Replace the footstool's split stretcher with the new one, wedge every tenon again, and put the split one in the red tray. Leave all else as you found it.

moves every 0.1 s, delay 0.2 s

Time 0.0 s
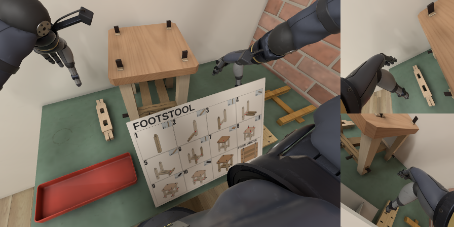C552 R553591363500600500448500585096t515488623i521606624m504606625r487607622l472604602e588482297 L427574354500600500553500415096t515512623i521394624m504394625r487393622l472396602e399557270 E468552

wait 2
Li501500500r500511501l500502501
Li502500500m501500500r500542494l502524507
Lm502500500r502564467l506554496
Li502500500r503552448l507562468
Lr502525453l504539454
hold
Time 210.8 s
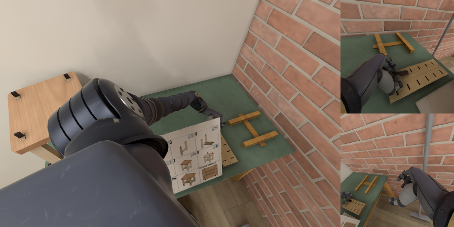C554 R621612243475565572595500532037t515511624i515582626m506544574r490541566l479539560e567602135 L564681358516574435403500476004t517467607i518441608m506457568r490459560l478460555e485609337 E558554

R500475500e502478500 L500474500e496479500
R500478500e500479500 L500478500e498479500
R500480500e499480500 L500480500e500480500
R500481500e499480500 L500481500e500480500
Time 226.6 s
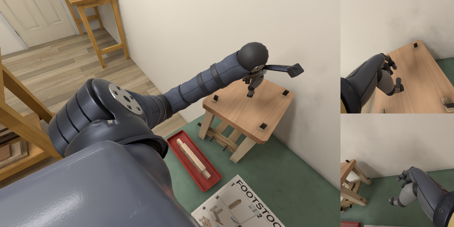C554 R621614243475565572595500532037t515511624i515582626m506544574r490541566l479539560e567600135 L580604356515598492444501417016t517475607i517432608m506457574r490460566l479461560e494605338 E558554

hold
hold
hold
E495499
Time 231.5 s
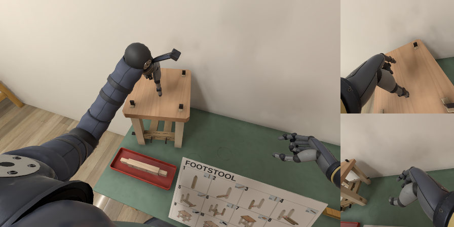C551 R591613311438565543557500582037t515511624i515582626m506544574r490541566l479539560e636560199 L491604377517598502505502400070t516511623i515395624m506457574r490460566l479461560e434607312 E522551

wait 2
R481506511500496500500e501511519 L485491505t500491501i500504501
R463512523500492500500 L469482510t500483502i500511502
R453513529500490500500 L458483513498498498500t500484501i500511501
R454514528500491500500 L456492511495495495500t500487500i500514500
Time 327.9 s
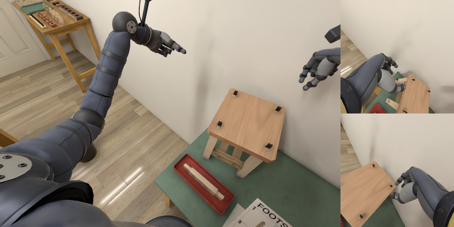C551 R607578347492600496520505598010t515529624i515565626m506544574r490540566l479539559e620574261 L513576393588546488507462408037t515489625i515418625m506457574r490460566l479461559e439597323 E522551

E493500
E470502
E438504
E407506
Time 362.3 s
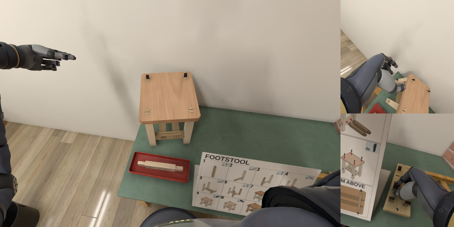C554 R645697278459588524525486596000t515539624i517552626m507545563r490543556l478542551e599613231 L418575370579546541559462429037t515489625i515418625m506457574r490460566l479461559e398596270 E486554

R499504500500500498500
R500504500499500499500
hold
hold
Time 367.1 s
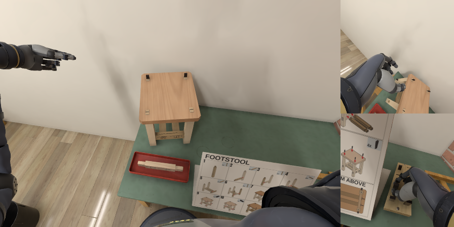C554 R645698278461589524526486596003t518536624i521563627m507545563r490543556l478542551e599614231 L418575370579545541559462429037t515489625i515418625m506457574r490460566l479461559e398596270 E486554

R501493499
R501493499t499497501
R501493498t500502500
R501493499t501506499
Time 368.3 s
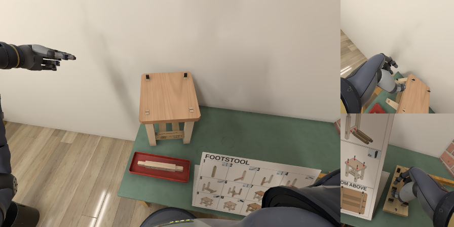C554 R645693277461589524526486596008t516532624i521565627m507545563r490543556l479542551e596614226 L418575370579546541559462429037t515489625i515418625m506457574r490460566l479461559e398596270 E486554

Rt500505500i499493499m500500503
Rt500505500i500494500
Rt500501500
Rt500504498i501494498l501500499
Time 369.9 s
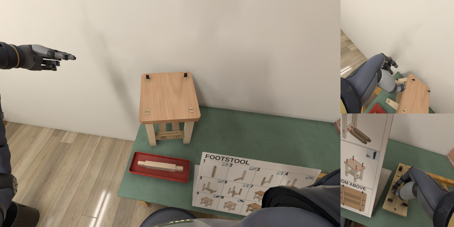C554 R645693278459590513520495598000t515538624i516554625m506544566r491541558l479540553e599612227 L418575370579545541559462429037t515489625i515418625m506457574r490460566l479461559e398596270 E486554

Rm500501498r499501499l500501499
hold
R500502500500503500500
R500504500499505500500
R499505500499506500500
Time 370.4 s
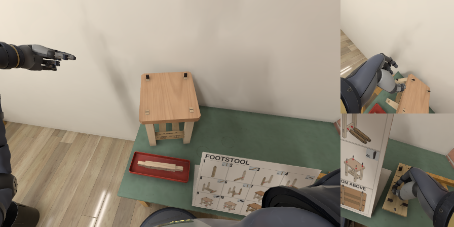C554 R645693278459590513521495598000t515538624i516554625m506545563r490542556l479541551e599612227 L418575370579546541559462429037t515489625i515418625m506457574r490460566l479461559e398596270 E486554

R499505500499505499500
hold
R500501500500501500500
hold
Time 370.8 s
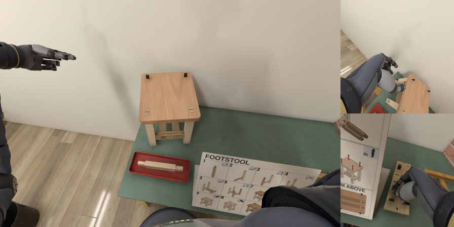C554 R645696278461591515528497596000t515538624i516554625m506545563r490542556l478541551e597613226 L418575370579546541559462429037t515489625i515418625m506457574r490460566l479461559e398596270 E486554

hold
Rt501505498i501495498r500501500
Rt500501500i500499500r500500499
Rt500498500i500501500r500499500
Rt500497500i500503500r500499500
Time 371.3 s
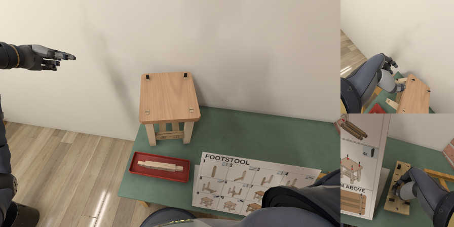C554 R645696278460591515529496596000t515538624i516554625m506545563r490542556l478541551e596614226 L418575370579546541559462429037t515489625i515418625m506457574r490460566l479461559e398596270 E486554

Rt500496500i499504500
Rt501492500i499509500m500500502r500500502l500499502
Rt500494500i499508500m500497504r500499504l501497503
Rm500500505r500499507l500499505
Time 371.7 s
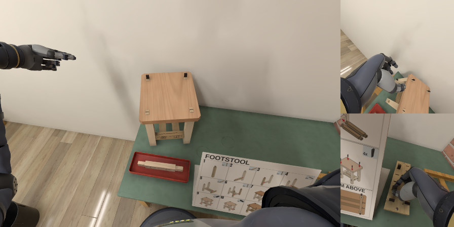C554 R645696278461591515529496596002t515534624i516557626m506545563r490541556l478541551e596614226 L418575370579546541559462429037t515489625i515418625m506457574r490460566l479461559e398596270 E486554

Rm500498506l500499503
Rm500500507l500500503
Rr500500502
Rm500501504r500500502l501500502
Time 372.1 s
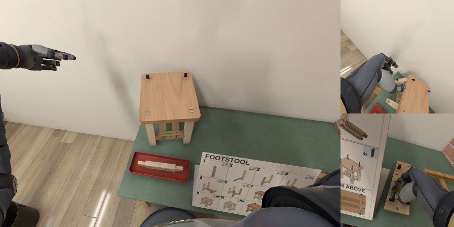C554 R645696278461591515529496596010t515529624i515564626m506544568r490540562l478539556e596614226 L418575370579546541559462429037t515489625i515418625m506457574r490460566l479461559e398596270 E486554

Rr500500502
Rr500500502l500500502
hold
R500493500
R500480500
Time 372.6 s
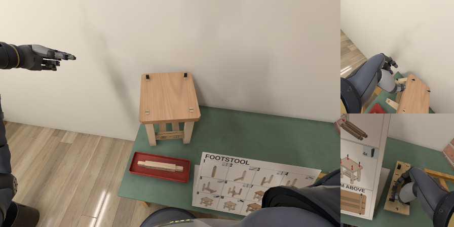C554 R645696278461591515529496596010t515529624i515565626m506543574r490540565l479539558e596614226 L418575370579546541559462429037t515489625i515418625m506457574r490460566l479461559e398596270 E486554

R501471500499500500500
R501469502499500501500
R505468509498500502500
R511467517496499503500
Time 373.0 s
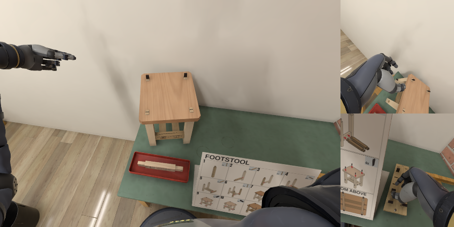C554 R645689278461591514529497596010t515529624i515565626m506543574r490540566l478539559e595612220 L418575370579546541559462429037t515489625i515418625m506457574r490460566l479461559e398596270 E486554

R514464525494499504500
R513461531493500504500
R509459533493501504500
R503457533494501504500
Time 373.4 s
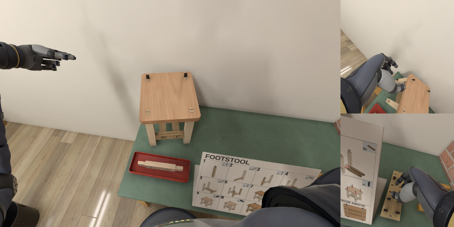C554 R649674284457590509528504596010t515529624i515565626m506543574r490540566l478539559e600608219 L418575370579545541559462429037t515489625i515418625m506457574r490460566l479461559e398596270 E486554

R496458534495501503500
R489460534496502503500
R483463534496502502500
R477465534497502501500
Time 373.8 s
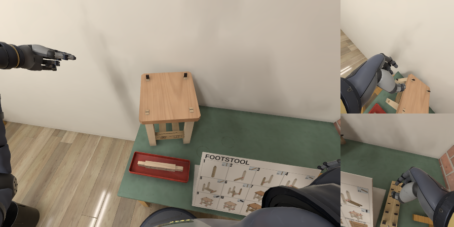C554 R650656298453588501529514595010t515529624i515565626m506543574r490540566l478539559e610602222 L418575370579545541559462429037t515489625i515418625m506457574r490460566l479461559e398596270 E486554

R471469533498502501500
R467472532
R464474532500501501500
R462476531
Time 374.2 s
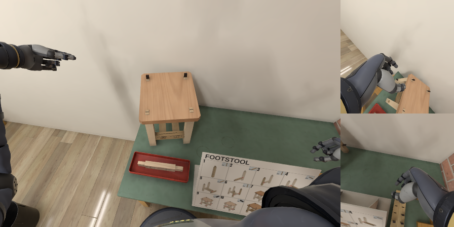C554 R641641312451587498531519593010t515529624i515565626m506543574r490540566l478539559e613599225 L418575370579546541559462429037t515489625i515418625m506457574r490460566l479461559e398596270 E486554

R461479530500501500500
R459481529
R458482529500499500500
R457484528
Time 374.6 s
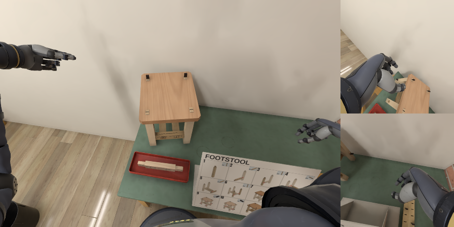C554 R625631326451587499532520593010t515529624i515565626m506543574r490540566l478539559e615600230 L418575370579546541559462429037t515489625i515418625m506457574r490460566l479461559e398596270 E486554

R456486528500499500500e509496524
R455487528500498499500e509495527
R455487528500497499500
R455488527500497500500
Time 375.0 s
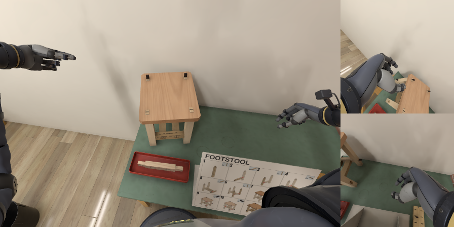C554 R606624338451587498531520593010t515529624i515565626m506543574r490540566l478539559e618599239 L418575370579546541559462429037t515489625i515418625m506457574r490460566l479461559e398596270 E486554

R455489527500497500500
R454490527500497499500
R454491527500497499500
R453492527500497500500
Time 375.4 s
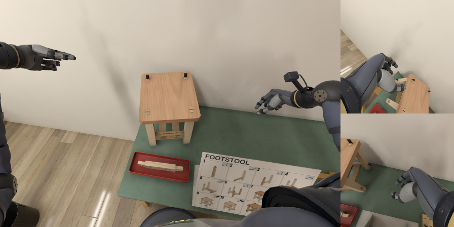C554 R587620350452588495527520594010t515529624i515565626m506543574r490540566l478539559e621597254 L418575370579546541559462429037t515489625i515418625m506457574r490460566l479461559e398596270 E486554

R453493527501496500500
R453493526501496499500
R452494526501496499500
R452495526501496499500
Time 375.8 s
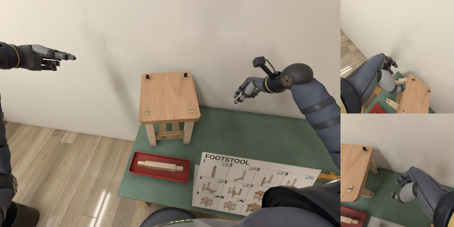C554 R567616361454589492523520595010t515529624i515565626m506543574r490540566l478539559e619595273 L418575370579546541559462429037t515489625i515418625m506457574r490460566l479461559e398596270 E486554

R451496526501496499500
R451496525502495498500
R451496525502495498500
R452497524502496498500
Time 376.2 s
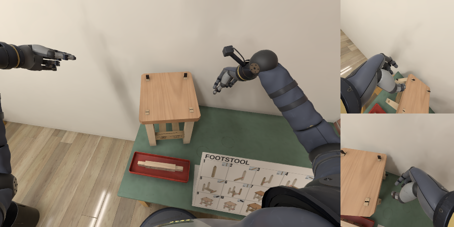C554 R547614372456589490518519597010t515529624i515565626m506543574r490540566l478539559e606598291 L418575370579546541559462429037t515489625i515418625m506457574r490460566l479461559e398596270 E486554

R452499524503496498500
R451500524503495498500
R451501523504495498500
R451501523504496497500
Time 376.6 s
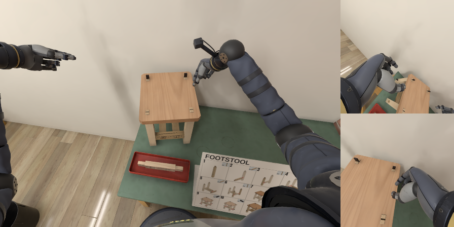C554 R527613383460591490511516598010t515529624i515565626m506543574r490540566l478539559e589598306 L418575370579546541559462429037t515489625i515418625m506457574r490460566l479461559e398596270 E486554

R451503522505496497500
R451503522506495497500
R452505521506495497500
R453506520506496496500
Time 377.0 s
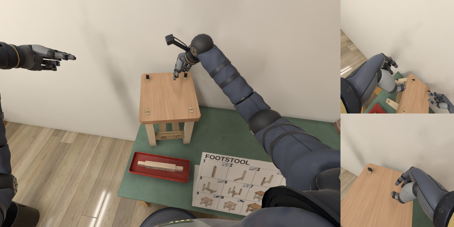C554 R506614393465593492505511599010t515529624i515565626m506543574r490540566l478539559e571596316 L418575370579546541559462429037t515489625i515418625m506457574r490460566l479461559e398596270 E486554

R457507518506497497500
R464506515506497497500
R471506511506497498500
R477505509506498498500
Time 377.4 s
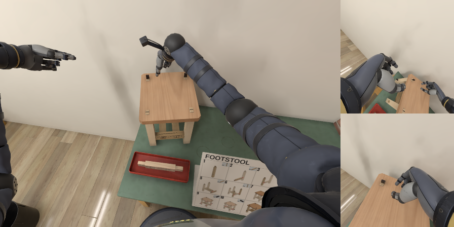C554 R486616402470595497498503600010t515529624i515565626m506543574r490540566l478539559e554590321 L418575370579546541559462429037t515489625i515418625m506457574r490460566l479461559e399596270 E486554

R485505506504499499500
R493502503
hold
R501500500500500500500
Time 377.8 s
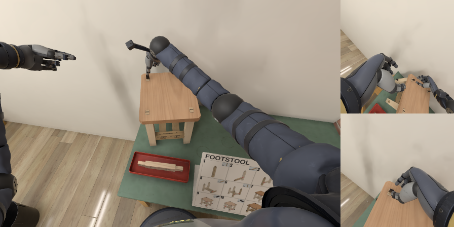C554 R475618407474596503494496600010t515529624i515565626m506543574r490540566l478539559e544587322 L418575370579546541559462429037t515489625i515418625m506457574r490460566l479461559e399596270 E486554

hold
hold
R500507499500501500500
R500513499
R500515498500501500500
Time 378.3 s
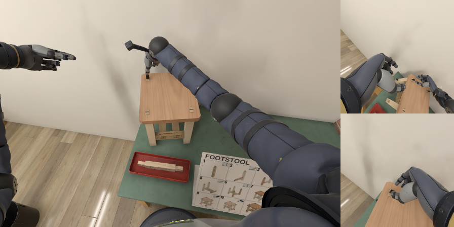C554 R475618407474596503495495600010t515529624i515565626m506543574r490540566l478539559e544587322 L418575370579546541559462429037t515489625i515418625m506457574r490460566l479461559e398596270 E486554

R500512499
R500511499
R500509500
R500506500
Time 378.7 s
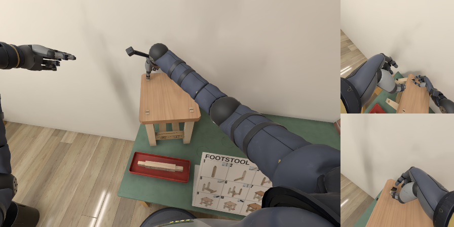C554 R475624406474596503496495600010t515529624i515565626m506543574r490540566l478539559e543589321 L418575370579546541559462429037t515489625i515418625m506457574r490460566l479461559e398596270 E486554

hold
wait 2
Rt500505500i500494500
hold
Rt500505500i500494500
